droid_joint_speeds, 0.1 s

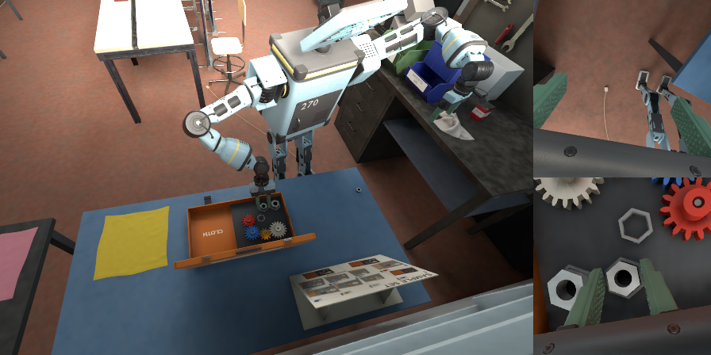R joints 79 84 -114 129 -156 54 -91, 330 -411 44, 46 -13 -88, -26 -97 0, 38. L joints -20 131 28 94 125 -81 21, 440 406 378, 0 0 -100, 0 -100 0, 110. Torso joints 510. Base. Camera 790 -706 1041, -49 32 -81, 48 88 5

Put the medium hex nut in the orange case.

[0.14, 0.15, 0.11, 0.19, 0.25, 0.13, -0.22, 0.66, 0.01, -0.01, 0.00, 0.01, 0.00, 0.00, 0.00, 0.00, 0.000, 0.000, 0.000, 0.00]
